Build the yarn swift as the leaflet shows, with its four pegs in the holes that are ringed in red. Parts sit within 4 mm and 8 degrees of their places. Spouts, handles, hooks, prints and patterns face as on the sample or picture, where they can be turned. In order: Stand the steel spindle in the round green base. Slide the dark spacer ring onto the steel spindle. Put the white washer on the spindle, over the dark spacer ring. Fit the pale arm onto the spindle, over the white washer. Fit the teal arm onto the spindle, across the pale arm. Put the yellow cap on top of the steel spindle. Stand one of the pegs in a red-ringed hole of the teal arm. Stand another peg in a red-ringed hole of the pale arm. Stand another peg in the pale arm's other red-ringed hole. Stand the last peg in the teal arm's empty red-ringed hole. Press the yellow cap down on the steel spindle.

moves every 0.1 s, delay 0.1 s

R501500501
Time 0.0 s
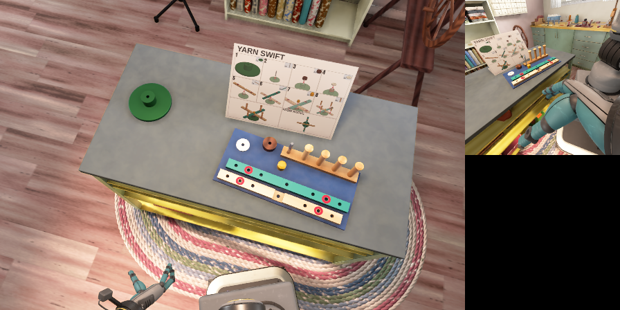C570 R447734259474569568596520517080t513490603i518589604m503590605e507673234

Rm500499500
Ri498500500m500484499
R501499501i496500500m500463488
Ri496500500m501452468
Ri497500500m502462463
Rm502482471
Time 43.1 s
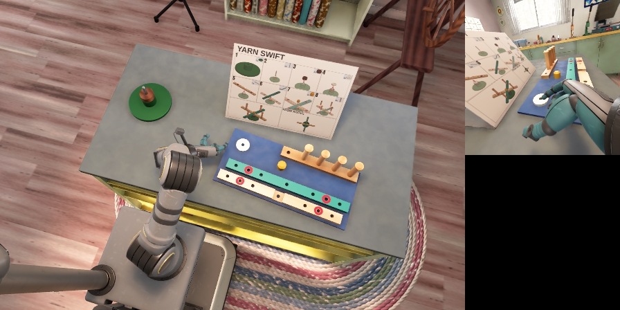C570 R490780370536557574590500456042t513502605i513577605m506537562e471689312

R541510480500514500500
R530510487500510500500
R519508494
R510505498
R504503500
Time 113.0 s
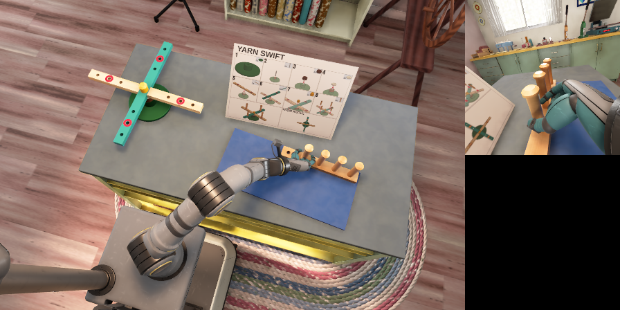C570 R564778359540557572587500451022t513515604i513563605m505537562e488692301

hold
Rt500503500i500497500
Rt500505500i500495500
Rt500505500
Rt500505500i500495500
Rt500504500i500495500
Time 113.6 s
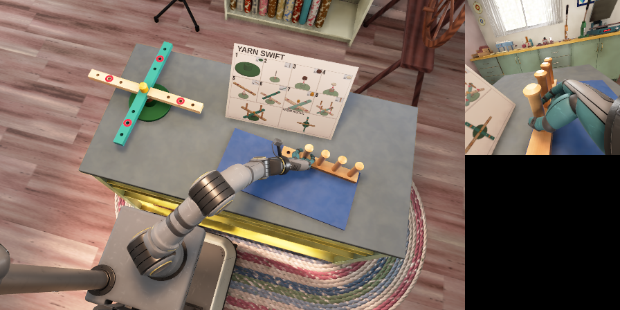C570 R564778360540557572587500451016t513520604i513559605m505537562e488693301

Rt500504500i500495500
Rt500504500i500495500
Rt500504500i500495500
Rt500500499i500499500
Rt500505498i501494498m500500499
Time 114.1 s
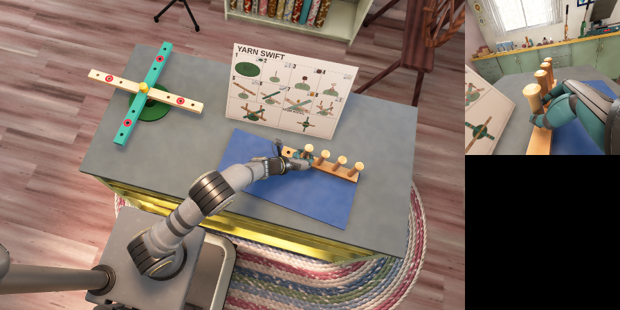C570 R564778360540557572587500451009t513523605i513554606m505537562e488693301

Rt501510497i502490496m500500497
Rt501514496i502487495
Rm500500497
Ri501489497m500500497
hold
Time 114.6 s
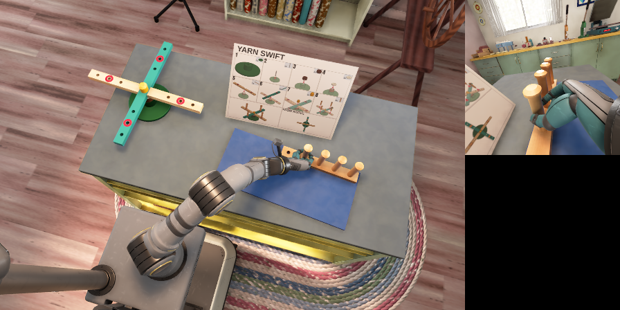C570 R564778360540557572587500451008t513524604i513552605m505537559e488693301

R500500500m500500497
Ri502488496
hold
Rm500500498
hold
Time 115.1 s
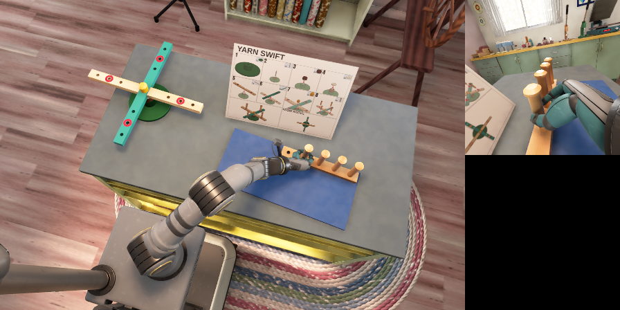C570 R564778360540557572587500451007t513524604i513552605m505537556e488693301

hold
R500498500m500501498
R500495500
R500490500
R500485501
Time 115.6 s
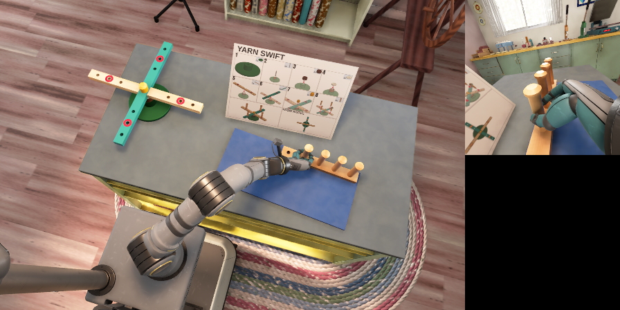C570 R564777360540557572587500451008t513524604i513552605m505538553e488693301

R497481502
R493479505500499500500
R483479512500497500500
R473480520500495500500
R460484528499493500500
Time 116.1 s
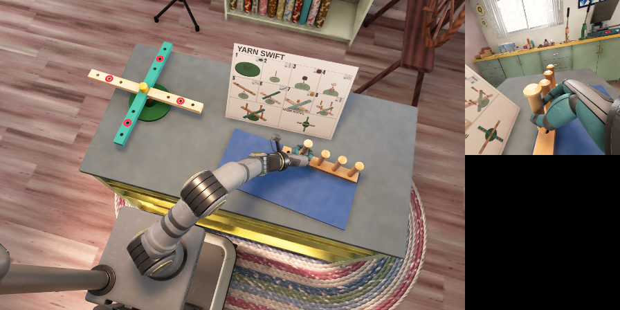C570 R560769363538557573588500453008t513524604i513552605m505538553e483687300

R451487534500491500500
R444489538500489500500
R442490541500488500500
R441491541500488500500e484492503
R440491541500487500500
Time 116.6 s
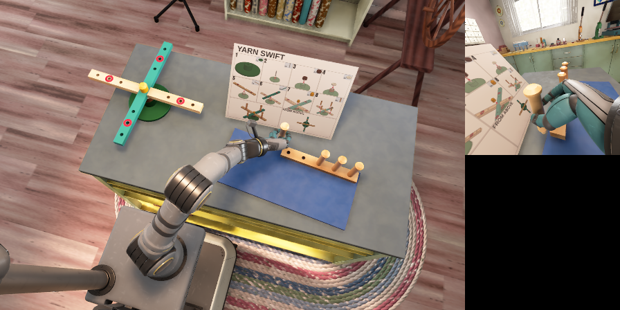C570 R538764377528557577594500467008t513524604i513552605m505538553e474682301

R441491541500486500500
R441491541500485500500
R441491541500485500500
R441491541500485501500
R441491542500484501500
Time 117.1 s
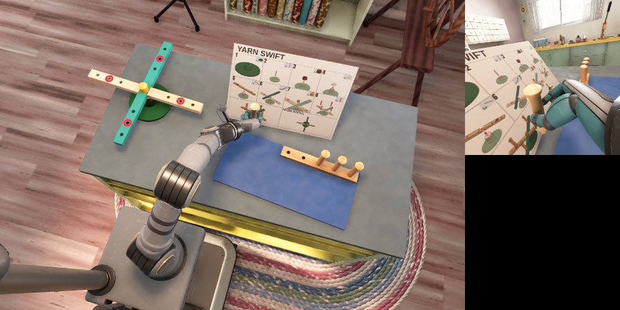C570 R515761392514557581599500484008t513524604i513552605m505538553e470681303

R442491542500484500500
R442491542500483500500
R442491543500483500500
R443491543500482500500
R443490543500482500500
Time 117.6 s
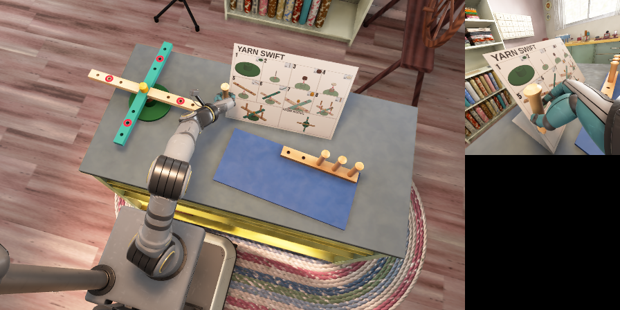C570 R488757410493558581600500509008t513524604i513552605m505538553e464682308

R444490544500482500500
R444490544500483501500
R444491545501483501500
R443491545501483501500e494518522
R443491545501484500500
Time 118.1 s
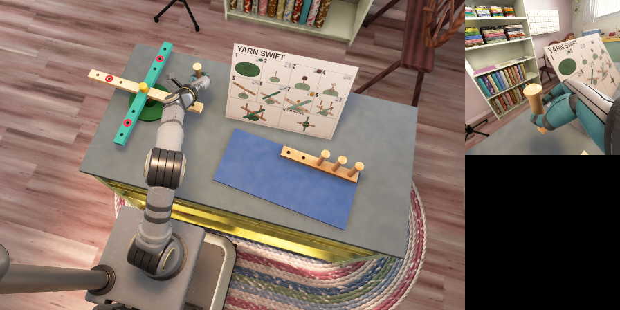C570 R463754428473557577594500533008t513524604i513552605m505538553e460687316

R444491545500484500500
R444491545500485500500
R445492544500486500500
R448495542501488500500
R453498538501489500500
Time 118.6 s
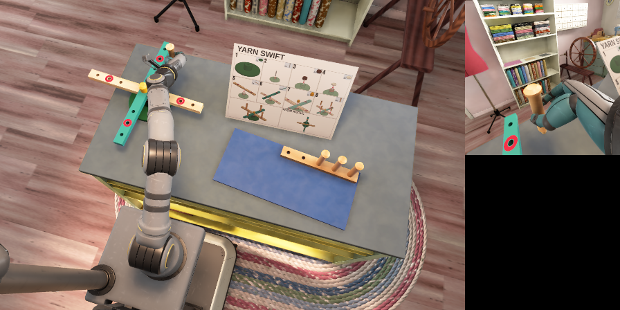C570 R439751445458558570586500551008t513524604i513552605m505538553e454698326

R463503529501492500500
R474506521500494500500
R485507512
R494506506
R499504502
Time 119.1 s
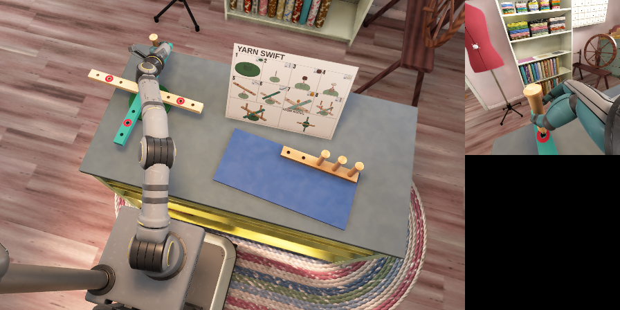C570 R428753453452558566581500558008t513524604i513552605m505538553e450708332

hold
hold
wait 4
R500500500
R500502500
R500504500
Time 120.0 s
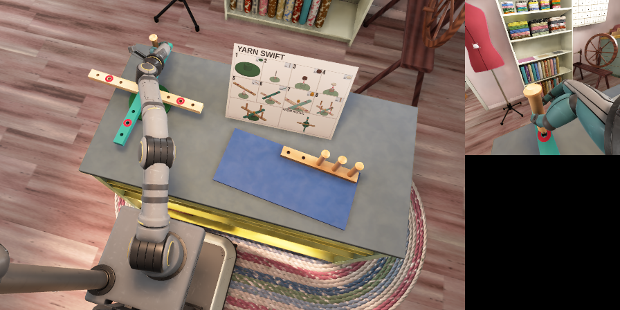C570 R428754454452558566581500558008t513524604i513552605m505538553e450709332

R500506500t502512497
R500508500
R500509501
R501509502498500500500
R502508504496500501500
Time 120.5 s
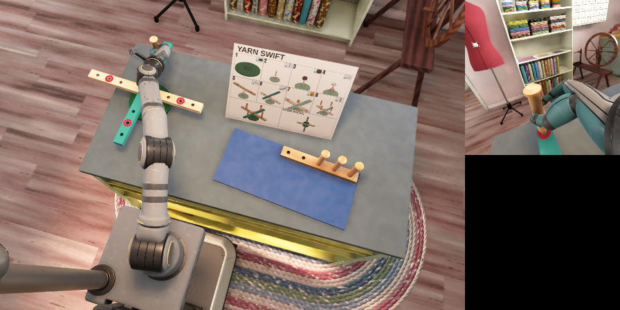C570 R428757454452558566581500558008t513524604i513552605m505538553e449711333

R502507504494500502500
R502506504494500502500
hold
R502502501497500501500
hold
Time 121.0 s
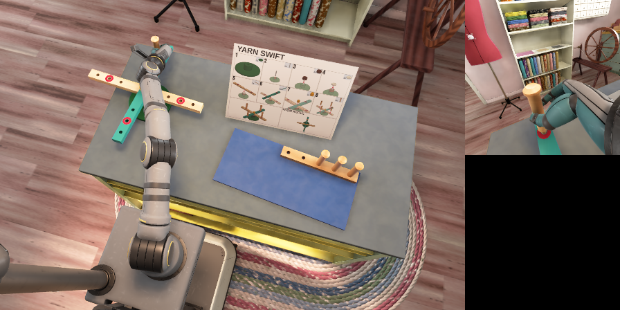C570 R428759455451561562581505558008t514524604i513552605m505538553e449716334

hold
hold
hold
R501502501499500500500t500514496i502486495
R501505501498500500500t501516495i503485494
R500509502497500500500
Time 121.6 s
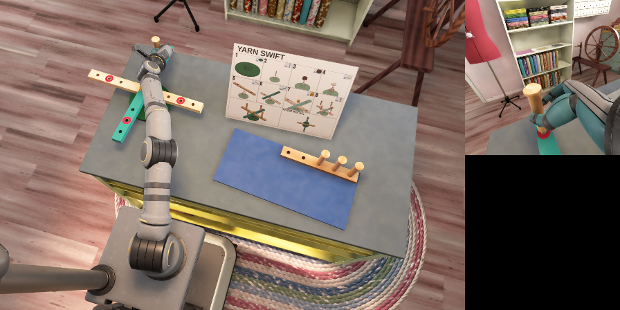C570 R428759455451562561581506558008t514524604i513552605m505538553e449717335

R500512502496500499500
R500514501496500499500
R500516500t499517495
R500516499497500500500
R499516499497499500500
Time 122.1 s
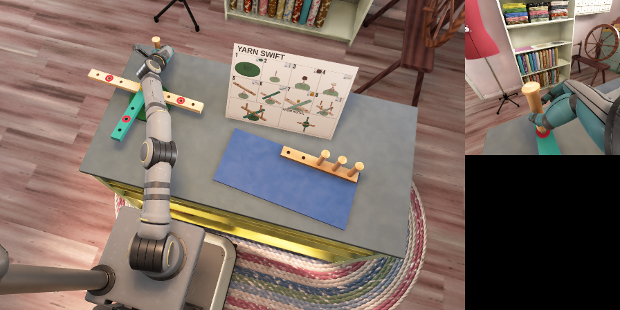C570 R428762456452565559581508558008t516524604i515552605m505538553e448721336

hold
Rt496515495i501484494
R500508500498500500500
hold
hold
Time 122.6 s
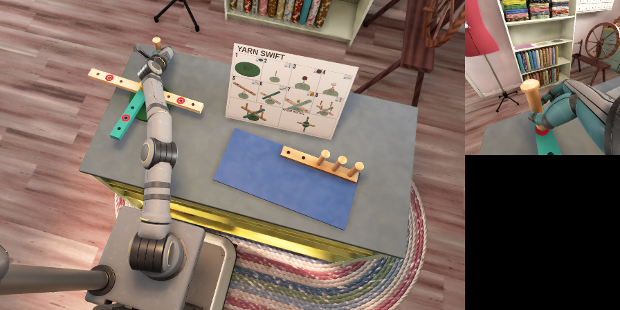C570 R429764456451566558581509558007t517525604i514552605m505538553e448723336

hold
hold
R498508499t495520493i502480492
R498509499t495521492i502478491
R499511498500500500500i503478491
R499513498500500501500
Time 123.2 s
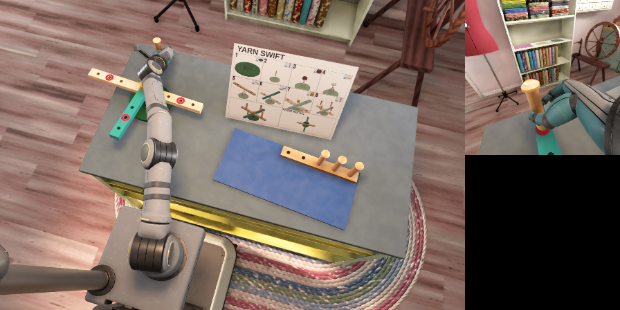C570 R429765456451566558581509558007t516525604i514552605m505538553e448723336

R500514498
R500515498500500501500
R499515498t499522492
R499514499
hold
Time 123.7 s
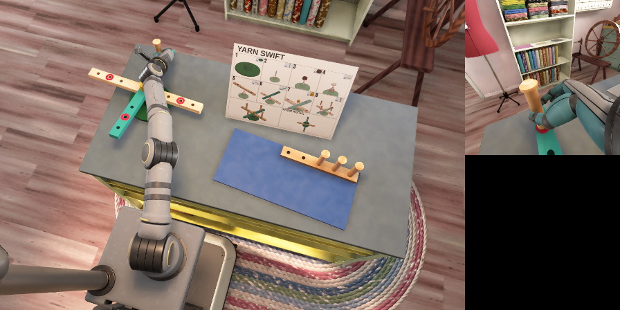C570 R428766455450564559581509558007t517525604i515552605m505538553e449722336

R499511499
hold
hold
hold
R499510499499500501500t497522491i503477490
R499511499
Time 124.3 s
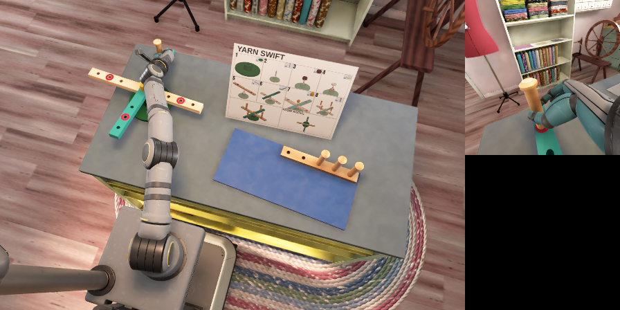C570 R429767455450564559581509558007t519526604i515552605m505538553e449722336

R499512498499501503500t497523491i503477490
R499513498
R499513498498500503500
R499513499498500502500
hold
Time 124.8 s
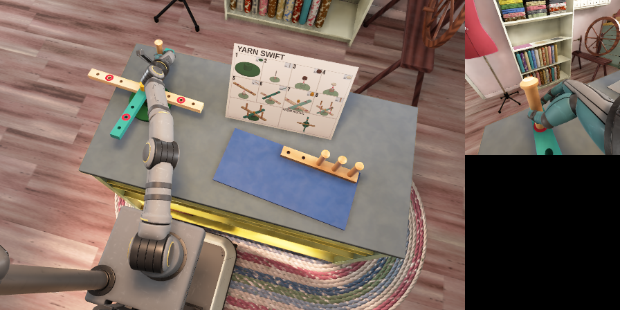C570 R429768455449562560581512557006t520526604i515553605m505538553e450722336

R498511499
hold
hold
hold
hold
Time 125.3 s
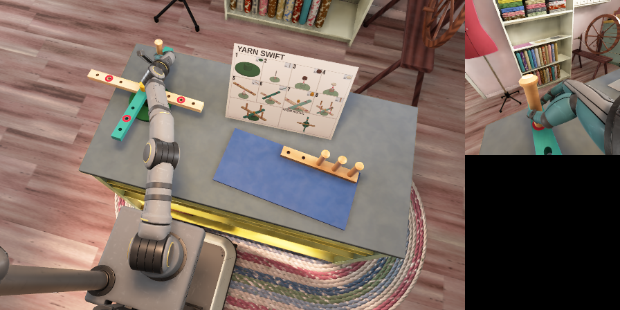C570 R429769455448561560581512557007t522526604i515552605m505538553e450722336

hold
R499510500499500500500
R498507500501500499500
R498503500503500498500
R498499500505500496500
R498494499507500495500t496517494i501483493
R498490498510500495500t498506498i500494498
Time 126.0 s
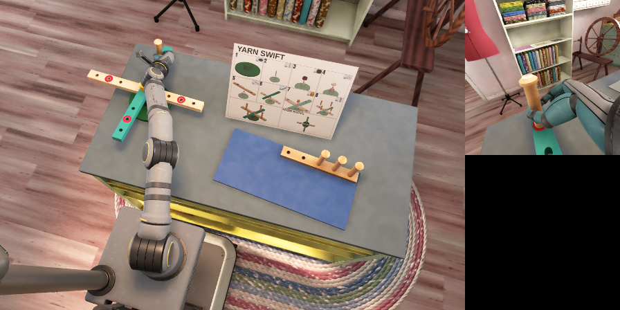C570 R428768455450560562581508558007t521526604i514552605m505538553e449719335

R498488496511500495500t501499500i501500500
R499487494511500496500t502499500i502501500
R499488494510500497500t501498500i501502500
R500491496507500498500t500498500i501502500e496490497
R500494498t498494500i500506500m500500501
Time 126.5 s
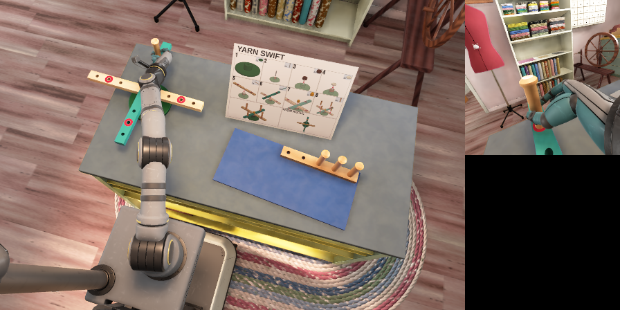C570 R428763453453553571581495558010t522523604i515555605m505538553e447712333

Rt495492500i499508500m500499505
Rt493494500m500498506
Rm500499506
Rt496499500i499501500m500500505
Rt497499500
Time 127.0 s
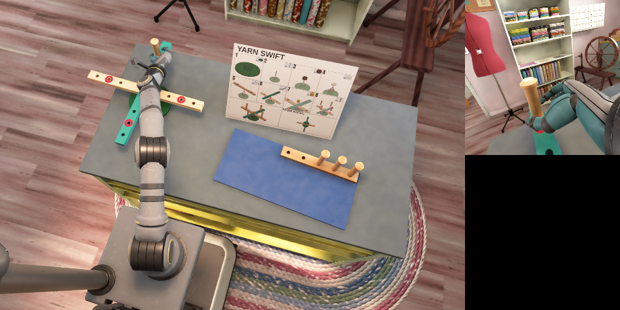C570 R428762453454552572581493558021t515516604i514563605m505536559e446712333

Ri499500500
Rm500500501
Rm500500501
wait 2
R502498498
R503497495
R506494491
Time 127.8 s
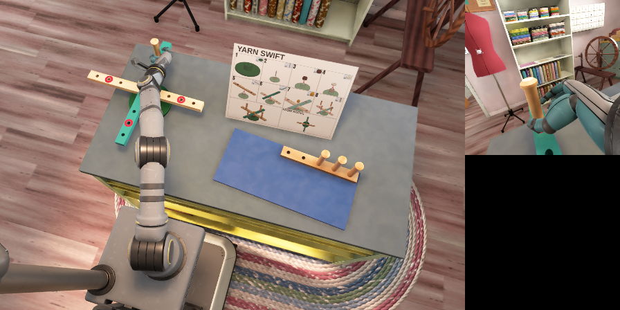C570 R428762453454552572581493558022t513515604i513563605m505536562e446711333

R510492486
R516489480
R522488473500501500500
R530490467500503500500
R536493463500506501500
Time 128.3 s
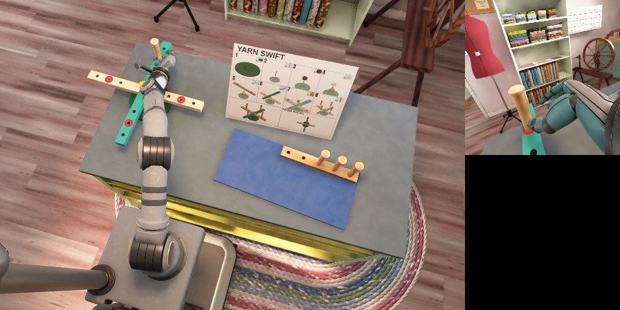C570 R433759446454552572582493557022t513515604i513563605m505536562e450704329

R545497460499509501500
R550500457499511501500
R555503455499513500500
R557504454499514500500
R558505454498515500500
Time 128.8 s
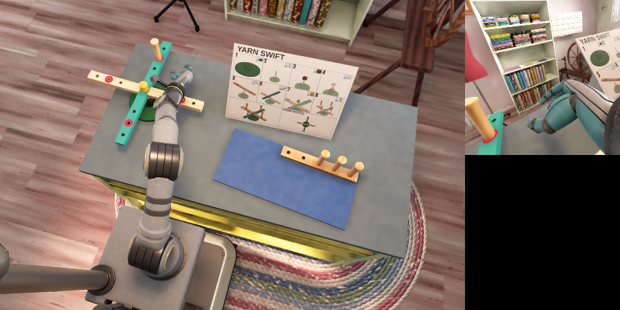C570 R453758430464552577589494546022t513515604i513563605m505536562e459692320

R558505454498515500500
R559505455498516501500
R558505455499517501500
R558504455499518501500
R557504455499518501500
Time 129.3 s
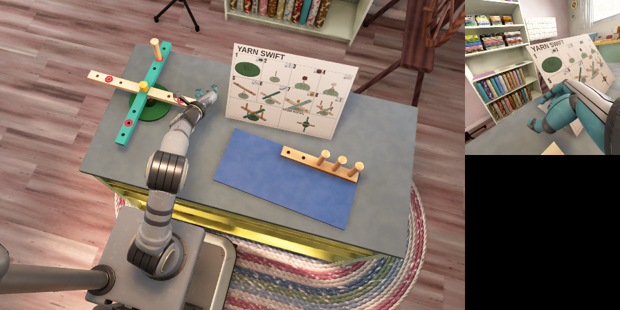C570 R480760411483553583597495523022t513515604i513563605m505536562e463683309

R557504455499518501500
R557504454498518501500
R557504454498518501500
R557503454499518501500
R556504455499518501500
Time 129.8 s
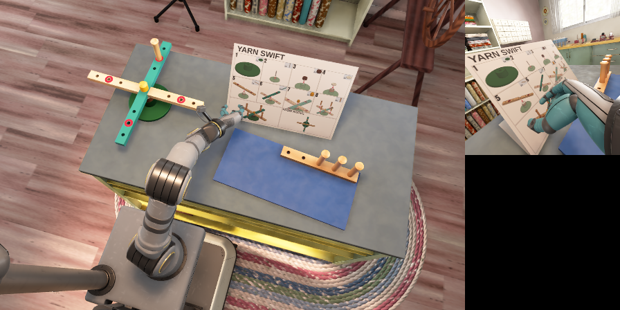C570 R504762393503555584600497498022t513515604i513563605m505536562e466680303

R557503454499518500500
R556503455499518501500
R556503454499518501500
R556503455499517501500
R557503455499516501500e515502491
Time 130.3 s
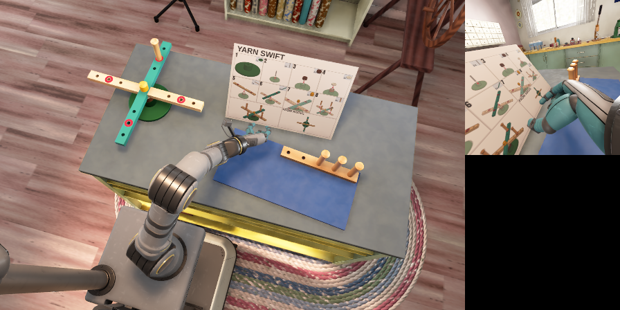C570 R525763376521555581597498476022t513515604i513563605m505536562e468679300

R557503455499516501500
R558504455500515501500
R558504456500515501500
R558504457500513501500
R556504460499512501500
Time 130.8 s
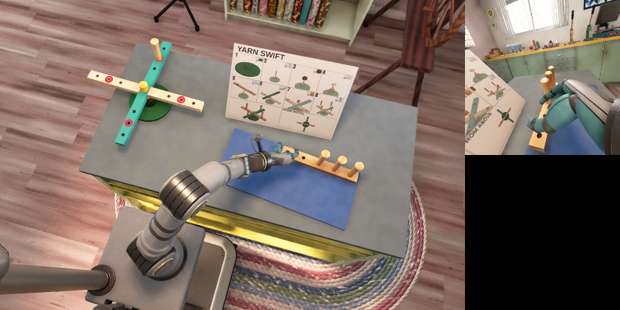C570 R550764359537556574590499456022t513515604i513563605m505536562e474680297

R553506464499511501500
R545508472499509501500
R536509480500506500500
R524508489500504500500
R515507495
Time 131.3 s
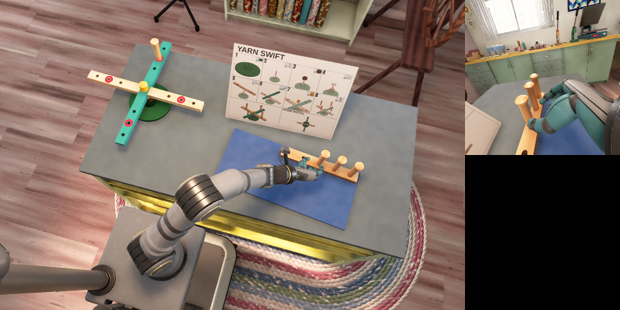C570 R570768346545557568583500445022t513515604i513563605m505536562e483685296

R507504499
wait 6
R500500501
hold
hold
R502503504
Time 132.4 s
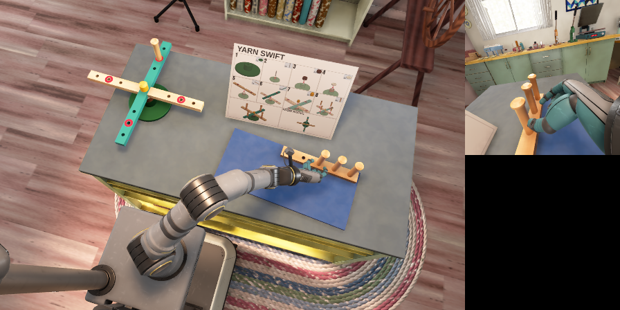C570 R572769346546557568583500444022t513515604i513563605m505536562e484687297

R504507507
R509514514
R512518518
R513520520
R512518518
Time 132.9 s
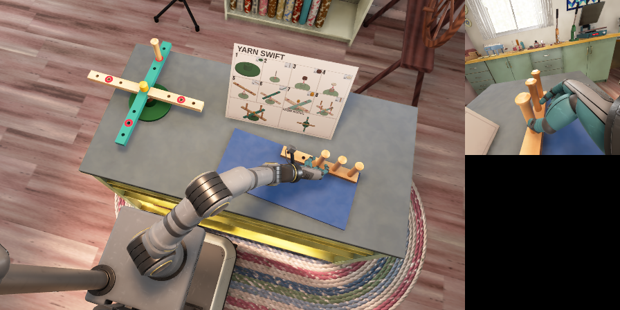C570 R575774351546557568583500444022t513515604i513563605m505536562e488692301

R509513513
R506508508
R503504504
hold
hold
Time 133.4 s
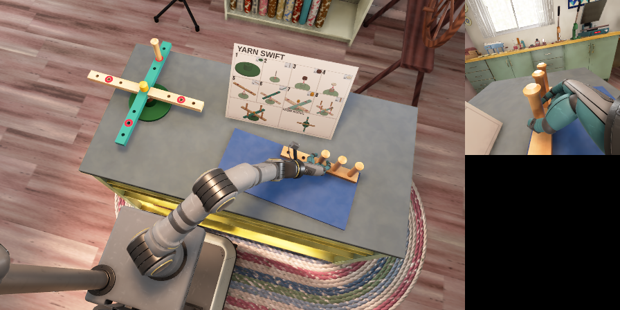C570 R577778355546557568583500444022t513515604i513563605m505536562e490697304

Rt500502500i500498500
Rt500505500i500496500
hold
Rt500504500i500496500
Rt500503500i500496500
Rt500503500i500496500
